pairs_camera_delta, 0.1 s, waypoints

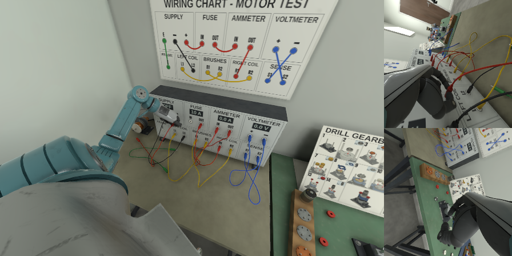R 501 434 216, 39 69 61, -6 -65 76, 11, tips 18 28 106, 17 66 108, 6 43 74. L -87 -18 721, 19 37 91, -93 -24 29, 2, tips 17 -35 106, 20 -58 108, 6 -45 63. Base. Head 46 40. Camera 633, 0 -76 -65

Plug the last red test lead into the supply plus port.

R: position x=+0 y=+0 z=+0 rotation rx=+0.1 ry=-0.6 rz=-0.6 grip=-1 thumb thumb_x=+0 thumb_y=+0 thumb_z=+0 index index_x=+0 index_y=+0 index_z=-1 middle middle_x=+0 middle_y=+0 middle_z=+0 | L: position x=+1 y=-2 z=+3 rotation rx=+0.3 ry=-0.1 rz=-0.2 grip=-1 thumb thumb_x=+1 thumb_y=-11 thumb_z=-5 index index_x=+0 index_y=+10 index_z=-6 middle middle_x=+0 middle_y=+0 middle_z=+0 | base forward=+0 left=+1 turn_left=+0.0 | head pan=-0.6 tilt=+0.5
